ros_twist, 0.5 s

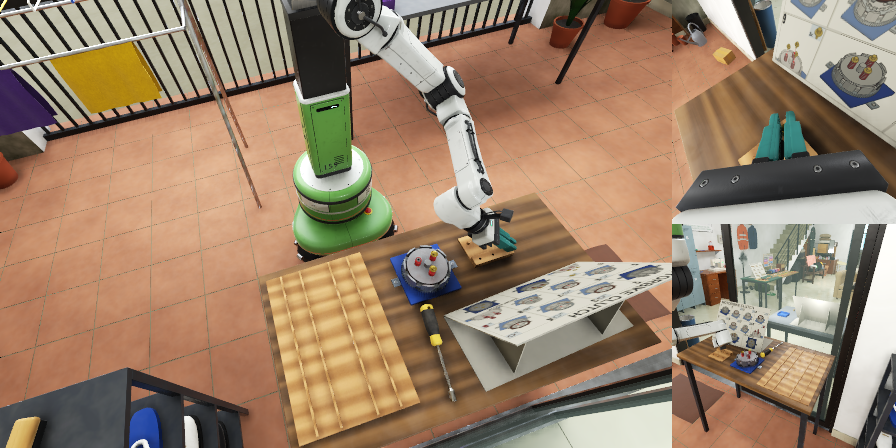R 738 314 49, 41 69 -60, 86 -52 0, 9. Base. Camera 1072 -222 884, -55 10 -83, 28 96 -7

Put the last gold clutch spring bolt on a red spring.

twist: {linear: {x: -0.013, y: -0.142, z: 0.100}, angular: {x: 0.00, y: 0.00, z: -0.38}}
gripper: {position: 0.006}
cmd_vel: {linear: {x: 0.000, y: 0.000}, angular: {z: 0.000}}
